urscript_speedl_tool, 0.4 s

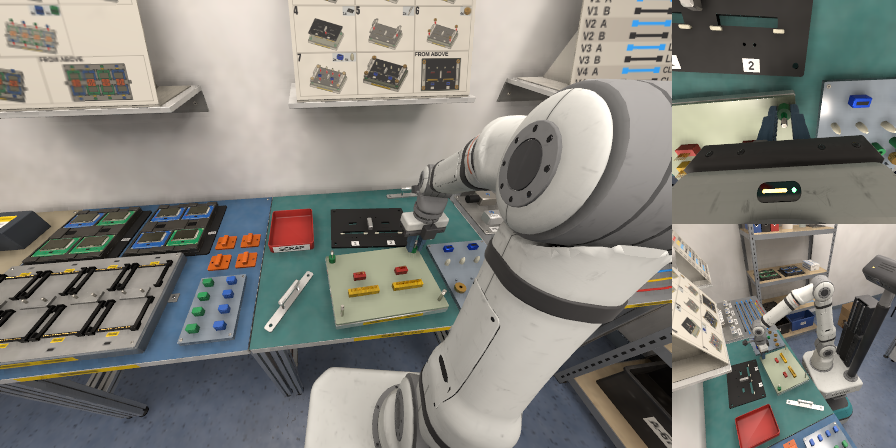R 230 498 435, 0 100 0, 99 0 16, 18. Base. Camera 549, 0 68 73, 100 0 0

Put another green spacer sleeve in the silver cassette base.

speedl(in_tool([0.000, 0.000, 0.000, 0.00, 0.00, 0.00]), a=5)
rq_move(179)
set_base([0.000, 0.000, 0.000])
